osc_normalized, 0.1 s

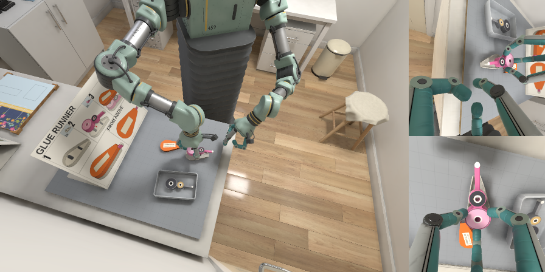R 501 -243 77, 0 0 -100, 62 -78 0, 41, tips 0 -27 146, 26 15 146, -24 14 146. L 521 -92 87, 10 -66 -75, 11 -74 67, 9, tips 0 0 147, 16 -9 108, -16 -9 108. Base. Camera 864 -320 859, -46 16 -87, 29 96 3

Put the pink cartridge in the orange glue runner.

[0.006, -0.004, -0.007, -0.002, 0.001, 0.014, 0.63, 0.000, 0.000, 0.000, 0.000, 0.000, 0.000, 0.000, 0.000, 0.000, 0.000, 0.000, 0.000, 0.000, 0.000, 0.000, 0.88, 0.000, 0.000, 0.000, 0.000, 0.000, 0.000, 0.000, 0.000, 0.000, 0.000, 0.000, 0.000]
